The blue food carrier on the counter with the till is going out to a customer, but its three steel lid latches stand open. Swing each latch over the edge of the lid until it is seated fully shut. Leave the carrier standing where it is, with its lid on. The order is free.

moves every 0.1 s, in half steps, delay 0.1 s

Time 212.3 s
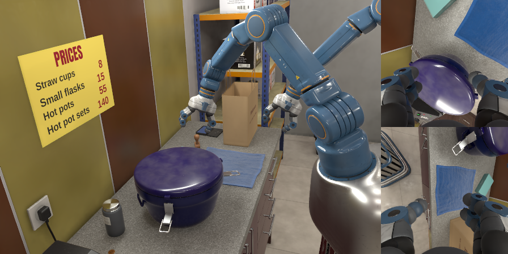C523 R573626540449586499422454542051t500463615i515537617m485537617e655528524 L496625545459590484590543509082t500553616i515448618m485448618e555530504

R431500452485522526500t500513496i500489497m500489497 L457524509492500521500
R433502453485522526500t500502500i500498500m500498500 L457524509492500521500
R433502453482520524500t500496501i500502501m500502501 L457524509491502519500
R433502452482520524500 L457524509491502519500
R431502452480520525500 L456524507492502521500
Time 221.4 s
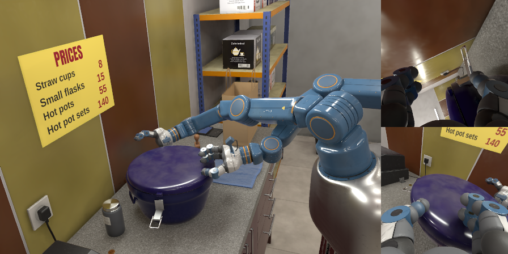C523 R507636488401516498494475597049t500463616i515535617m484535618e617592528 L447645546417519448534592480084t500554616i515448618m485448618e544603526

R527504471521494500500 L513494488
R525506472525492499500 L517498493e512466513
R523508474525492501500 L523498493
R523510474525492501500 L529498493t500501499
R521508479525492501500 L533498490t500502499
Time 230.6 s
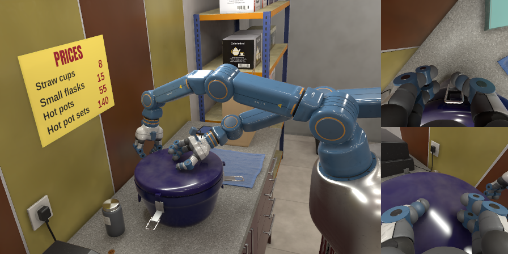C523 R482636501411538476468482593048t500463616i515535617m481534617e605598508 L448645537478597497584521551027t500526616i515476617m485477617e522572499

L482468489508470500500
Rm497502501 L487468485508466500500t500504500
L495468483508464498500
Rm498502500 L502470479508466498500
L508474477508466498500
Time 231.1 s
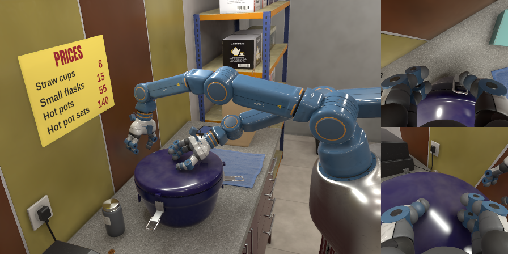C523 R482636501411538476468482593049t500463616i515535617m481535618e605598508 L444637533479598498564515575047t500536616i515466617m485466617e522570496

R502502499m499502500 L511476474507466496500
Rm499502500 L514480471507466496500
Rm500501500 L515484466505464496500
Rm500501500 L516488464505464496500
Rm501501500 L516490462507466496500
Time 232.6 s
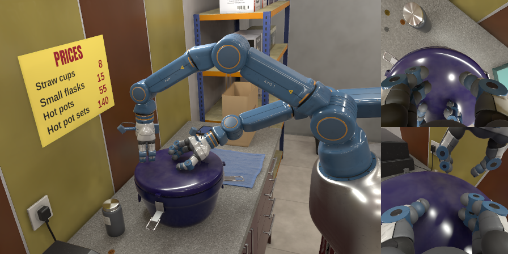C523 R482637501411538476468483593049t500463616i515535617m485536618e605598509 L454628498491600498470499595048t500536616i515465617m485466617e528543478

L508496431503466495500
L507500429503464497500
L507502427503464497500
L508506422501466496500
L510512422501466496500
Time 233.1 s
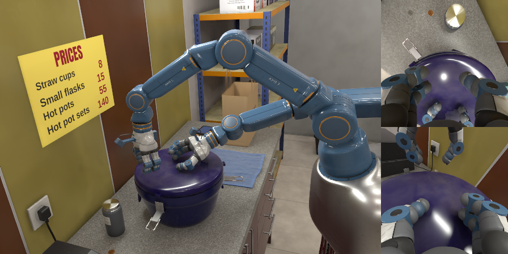C523 R482637501411538476468483593049t500463616i515535617m485536618e605598509 L456628478495600499439498580048t500536616i515465617m485466617e528540470

L510518424501464498500
L511528428501464498500
L512538431501466498500
L514546435501466498500
L514550443501468498500
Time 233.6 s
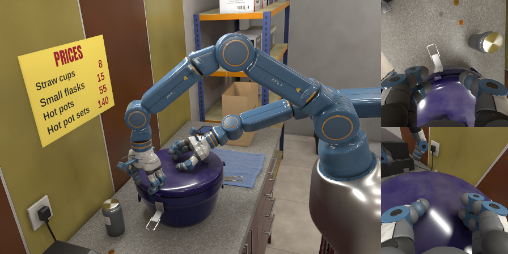C523 R482637501411539476468483593049t500463616i515535617m485536618e605598509 L460637456499600500415499552048t500536616i515465617m485466617e526542465

L514546456501474498500
L511538467500480500500
L505522482500488500500
hold
hold
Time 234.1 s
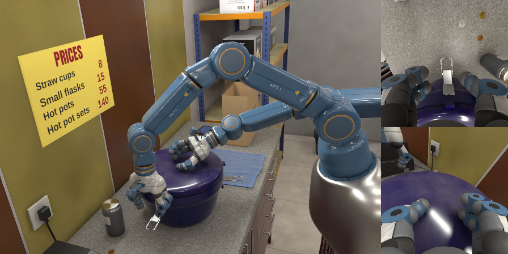C523 R482637501411539476468483593049t500463616i515535617m485536618e605598509 L462645448500600500407500538048t500536616i515465617m485466617e523546462

L501498502
hold
hold
R500502500 L497510503
R500504500 L496524507500502500500
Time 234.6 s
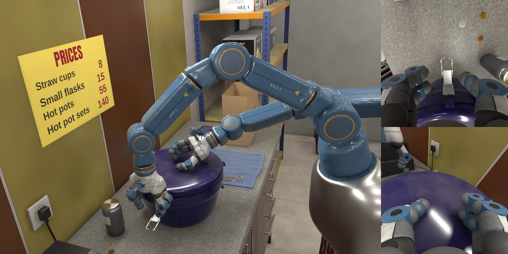C523 R482637501411538476468483593049t500463616i515535617m485536618e605598509 L462646449500600500407500538048t500536616i515465617m485466617e523547462

L497550509
R500502500 L500570506t500497500i500502500m500502500e478540496
L502574501t500492500i500508500m500508500
L501564498t500488500i500512500m500511500
L500550500t500488500i500512500m500511500
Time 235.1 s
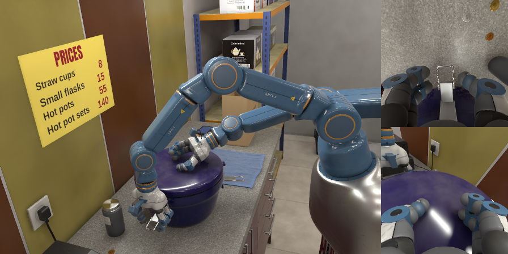C523 R482637501411538476468483593049t500463616i515535617m485536618e605598508 L462663450500600500408500539037t500530616i515470617m485471617e518557462

L500538500t500488500i500512500m500512500
Rm499499500 L500526500t500502500i500512500m500512500
R500502500 L500516500t500496499i500503499m500503499
L500510500t500489495i500508496m500507496
R499504498 L500506500t500494500i500504500m500504500
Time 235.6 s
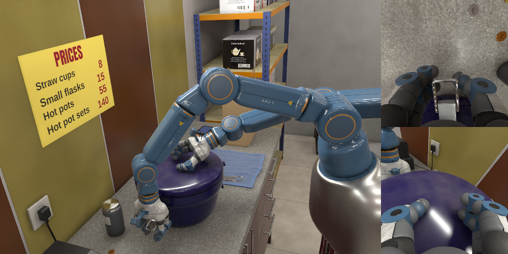C523 R482637501411538476468483593049t500463616i515535617m485535618e605599508 L462670450500600500408500539012t500518614i515484616m485483616e516562462

Rm499499499 L499500498t500496501
R499506498 Lt500499501
R501510498 L499494498t500494497i500505497m500505497
R501516498 L498490499t500499500i500501500m500501500
R501520498m498499500 L498482499500502500500
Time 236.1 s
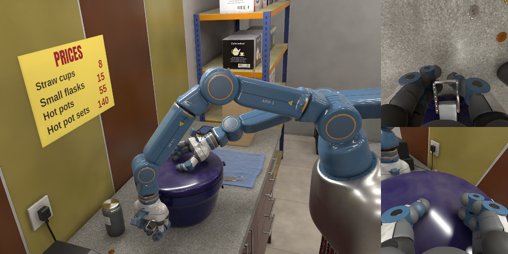C523 R482638501410537476468484593048t500464616i515535617m486536617e605599508 L461669450500600500408500539005t500515615i515487617m485487617e516562462

R501524496 L498478499
R501526496t500499501 L498470501500504500500
Rm497498500 L496466501500506500500t500499500
Rt500498501m496498500 L496464501500506500500
L498464501500506500500t500500499i500498500m500498500
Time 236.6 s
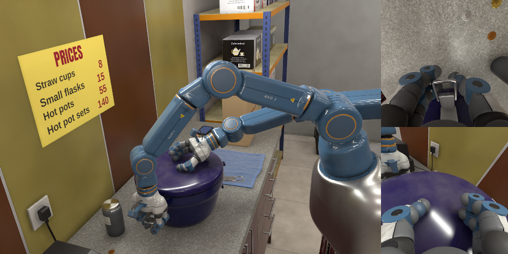C523 R482638501410537476469484594048t500465616i515535617m487536617e605600508 L461661450500600500409500543009t500518617i515486618m485486618e518556462

Rt500497501m495498500 L499464502500508500500
L498468507500510500500
L500470515500510500500t500498498
Rt500497501m494498500 L504474520500508500500t500497499m500501499
L505480524500508500500t500497499
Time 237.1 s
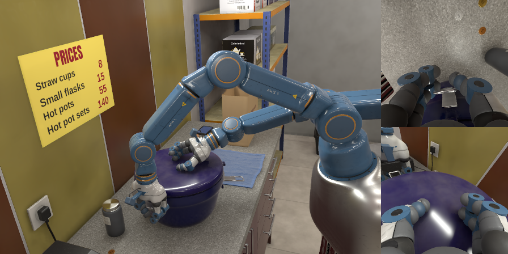C523 R482638501410537476469484594048t500464616i515535617m487535617e605600508 L462652453499600500414500550013t500519616i515484618m486481619e521550463

L503486524500508500500t500497499m499503498
Rt500496501m493498500 L505488524500508500500m498504498
L505492522499508498500m497505497
L503494522501506498500m497506497
Rm492498500 L502496520502504499500m496506497
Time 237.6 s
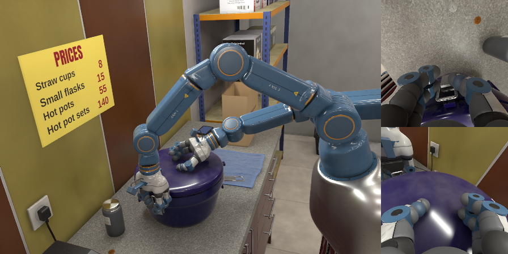C523 R482638501410537476469484594048t500464616i515535617m486535618e605600508 L464649458500600500417500556011t500516616i515484618m486482618e523547466

L502500514t500501500
L500502515
Rt500496501m491499499 L501502516m495505498
R499522496 Lm495506498
R499510498 L493498496t500501501
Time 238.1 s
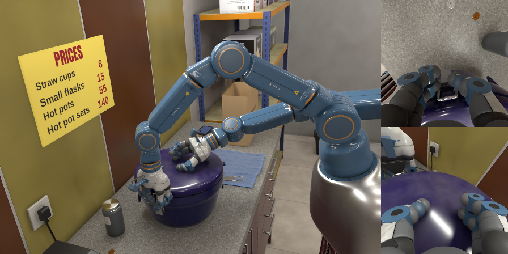C523 R482638501410537476468483593048t500464616i515535617m486535617e605600508 L464649458499600500418500557011t500517615i515484618m489482618e524546466

R499496498t500495501m491499499 L485494479m494507497e496506480
R499494498 L487494479500500500500m494506497
Rt500499500 Lm496503498
Rt500502499 Lm501498501
Rt500503499 Lm502496502
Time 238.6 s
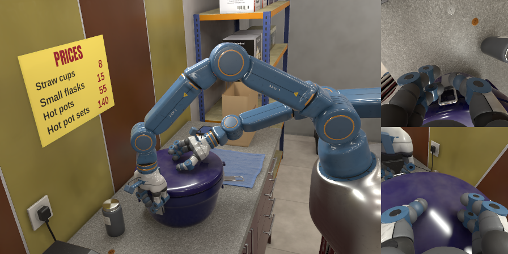C523 R482637501411538476468482593051t500460617i515535617m481535617e605598509 L462648455500600500418500557009t500518616i515484618m482488615e523546464

R500500500m495500499 Lm503496502
R500486500t500502500m496500500 L499496496500502500500
R502474499t500501500m501500500 L498490494
R504476501506498498500t500503499i500498499m505498500 L498484492500502500500
R509486501514494498500t500501500i500499500m506500501 L499480490499502498500
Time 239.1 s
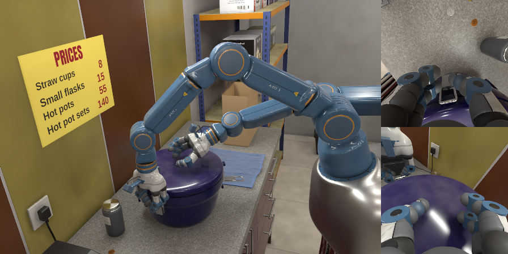C523 R482633501411539476467481592048t500463616i515535617m481534617e606594510 L462646455500600500418500558011t500518616i515484618m485484617e524546463

R513486500520490496500i500500501 L498476488499504498500
R515484502524488495500i500501500 L499474490500504500500
R520484502530486495500 L500472494500504500500
R521486502532484494500 L501472498499504498500
R524488503532484494500 L504472505499504498500
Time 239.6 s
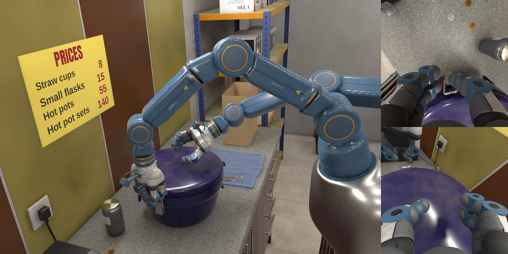C523 R487629502416549477456461581048t500464616i515535617m485535618e607583513 L462639452501600499421501561011t500518616i515484618m485484617e526543462

R524492503534482494500 L505476511500504500500
R524492503531482493500 L509480516500504500500
R526492503531482493500 L512482519500504500500
R526494503531480493500 L513486523
R526496503529478493500 L511488524500502500500
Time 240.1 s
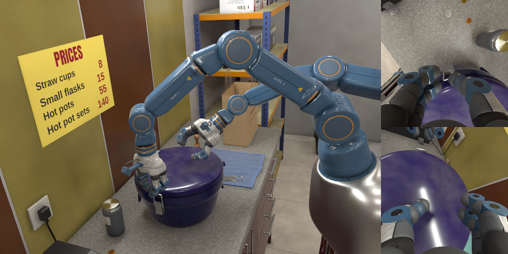C523 R494627503424561479439442553048t500464616i515535617m485535618e610572514 L465633458501600499423501564011t500518616i515484618m485484617e529538464

R526498503529478493500 L512492526
R526498504529478493500 L512492526500502500500
R526498504527478494500 L511492524
R528496504527476492500 L511494524502502499500
R528498502527476492500 L510496526
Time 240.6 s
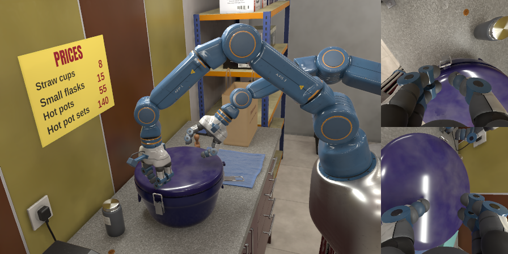C523 R501626504432570481427436525048t500464616i515535617m485535618e612566515 L468631464501600500424501565011t500518616i515484618m485484617e532535466

R526500503527476492500 L513498528500502500500
R526502503527474492500 L512498526
R526500503525474492500 L513496528500502500500
R526502504525474492500 L513498528500504500500
R526502504525472492500 L512498526
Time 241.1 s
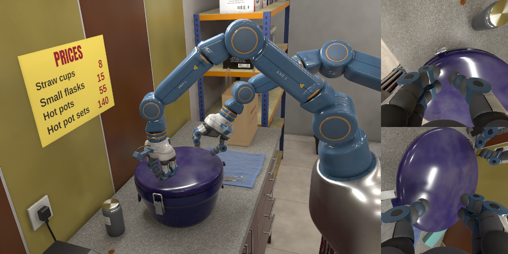C523 R508627505441579485421439490048t500464616i515535617m485535618e614561516 L471631472501600500425501567011t500518616i515484618m485484617e534533468

R526502503522472491500 L512498526
R526504503520472492500 L512500526500502500500
R526506503520472492500 L510500526
R528506502522470491500 L513500528
R526506504520470490500e504500507 L512500526500502500500
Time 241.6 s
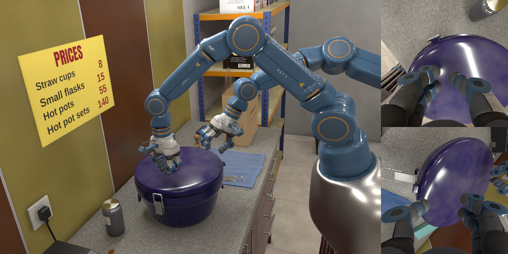C523 R516628506453587488425453453048t500464616i515535617m485535618e616559517 L474631480501600499426501568011t500518616i515484618m485484617e536531471

R526508504518470490500e505504509 L512500526
R526510503518470490500e504502505 L512500526
R526508503518470490500 L512500526500502500500
R524508503518468490500 L512500526
R524510503518468490500 L513502528500502500500
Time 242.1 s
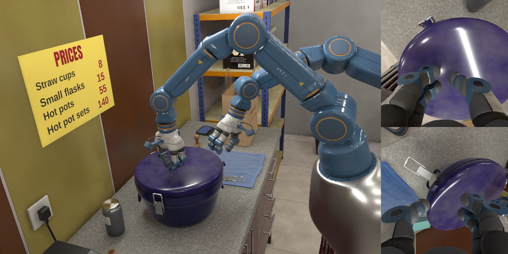C523 R523630507463593491438468428048t500464616i515535617m485535618e617560519 L477631486501600499428501569011t500518616i515484618m485484617e537530473

R524512503515468489500 L510504526
R524512503515468489500 L510504526501502502500
R522512504513468488500 L512504526e502498499
R521512502513468488500 L512504526502502499500
R520516502513468488500 L511504524
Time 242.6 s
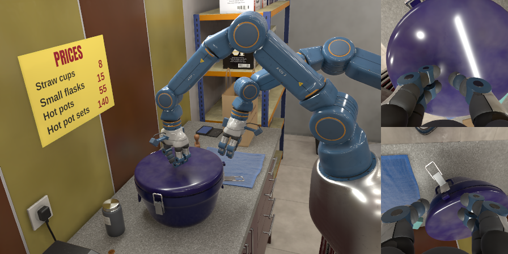C523 R529634508476597494461485409048t500464616i515535617m485535618e616561518 L480632494500600500429500570011t500518616i515484618m485484617e538530474

R518518503511466488500 L512504526500502500500
R518518503509466489500 L512506526
R516520504509468489500 L511506524500502500500
R511522503510468486500 L510508518
R509524503509466487500 L506512513
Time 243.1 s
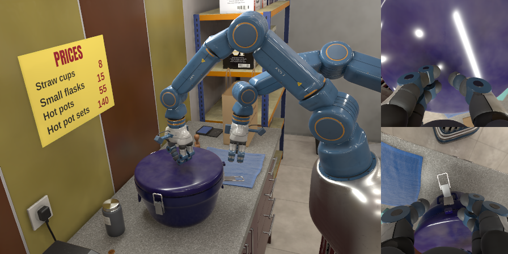C523 R533639509489599498491497400048t500464616i515535617m485535618e614565517 L483634500500600500430500571011t500518616i515484618m485484617e538530477

R509524503507468488500 L502518506
R507524504507470488500 L501518502
R505520503505474490500 L502516499
R504516501503480491500 L500512500
hold
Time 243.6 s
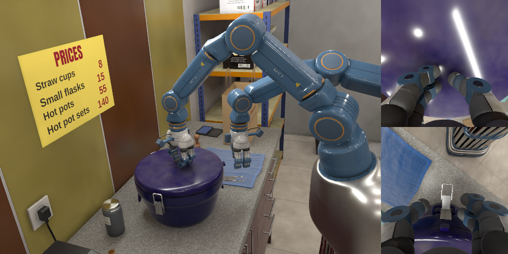C523 R535645510499600502518502402048t500464616i515535617m485535618e610571514 L483637502499600500430500571010t500517616i515484618m485484617e537532479

L501508498
hold
Lt500501500
R494500495500498500500
R471502482500486500500 L501500498
R450504467500476500500 L501492498
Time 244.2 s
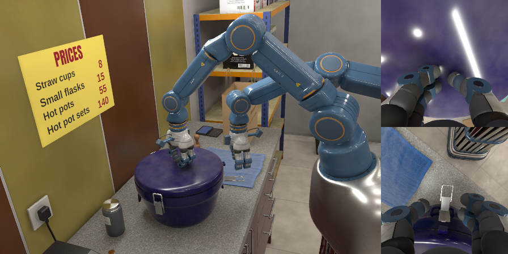C523 R533645508500600502523502403048t500464616i515535617m485535618e608573511 L484637502500600500430500571011t500517616i515484617m485484617e537532478

R453502468500482500500 L499490498
R469500480
R486500488
R496500489
R499500490
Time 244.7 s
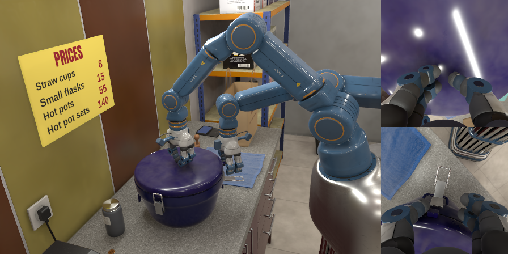C523 R525646503500600502531502405049t500464616i515535617m485535618e602581500 L484636501500600500430500571011t500518616i515484618m485484617e538531478

R500500492
hold
R506500498
R520504504t500501500
R535510512500502500500
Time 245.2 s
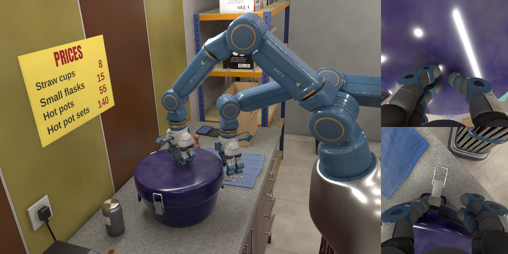C523 R528647502499600502531502405048t500464616i515535617m485535618e603578503 L483636501500600500430500571011t500518616i515484618m485484617e538531478

R534524517500508500500
R525538520500514500500
R518546518500518500500e510516526
R516548518500516500500t500503500i500498501m500496500
R510552512500510500500t500509500i500492501m500491500 L500502500
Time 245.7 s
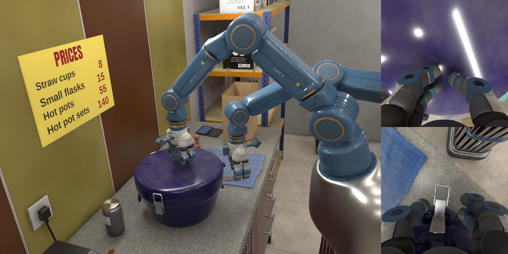C523 R534658508500600502518502402046t500465616i515534617m485533618e607578512 L484636501500600500430500571011t500518616i515484618m485484617e538531478

R504556505t500512500i500489500m500487500 L502506499
R500550500t500512500i500487500m500487500 L499508498
R499538498t500513500i500487500m500486500 L499506498
R500528500t500508500i500487500m500493499 L500504500
R501520502t500506499i500493499m500493499 L500508500
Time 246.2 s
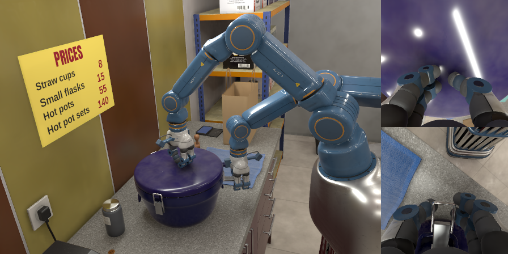C523 R534669508500600502517502402016t500480616i515520618m485519618e606586511 L484637501500600500430500571010t500517615i515484618m485484617e537532479

R500510500t500502499i500497499m500497499 Lt500500501
Rt500505498i500497498m500494498
R498500501t500502500i500497500m500498500
Rt500503499i500497499m500497499 Lt500501501
Rt500506497i500493497m500494497 Lt500502501i499499500
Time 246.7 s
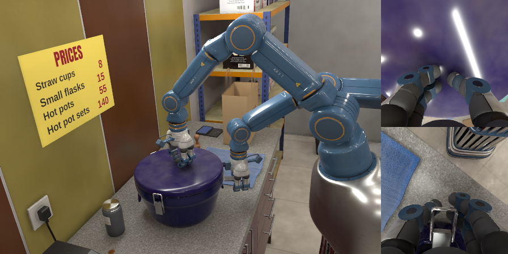C523 R534670508499600502517502402007t500485615i515514617m485514617e606587511 L483637502499600500430500571009t500516615i515485617m485484617e537532479

R502494499t500501500i500499500m500499500 L501514498
R502488501t500499501m500501501 L501518498
R501482502 L501524498
R498478501500498500500t500498502 L501528498t500503502
R496472501500496500500
